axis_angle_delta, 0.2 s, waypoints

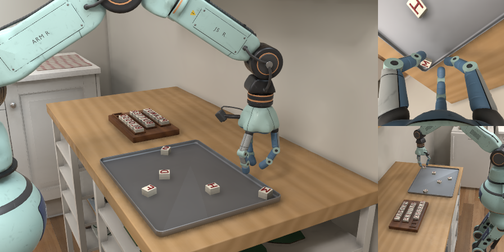R 577 -194 950, -1 2 -100, 93 37 0, 32, tips 0 -42 146, 13 8 147, -13 8 147. Base. Camera 1 -952 1377, 43 84 -33, 89 -46 -1

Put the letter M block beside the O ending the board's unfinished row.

position: 0.7 -3.4 -1.2; rotation: -0.32 -0.16 0.93 1.4; gripper: 3.2; thumb: 0.0 0.0 0.0; index: 0.0 0.0 0.0; middle: 0.0 0.0 0.0
base: 0.0 0.0 0.0
